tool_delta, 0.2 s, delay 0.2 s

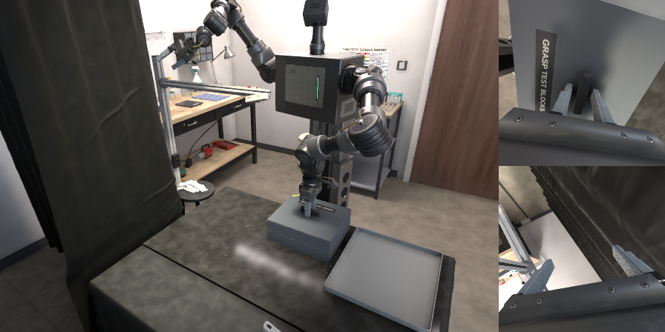R -380 158 1455, -86 50 7, -31 -41 -86, 110. L 215 697 1029, 0 100 0, -56 0 -83, 36. Base. Camera 815, -2 43 90, 100 4 0

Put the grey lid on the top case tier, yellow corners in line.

R500500500 L501503444500500500500 B500500500
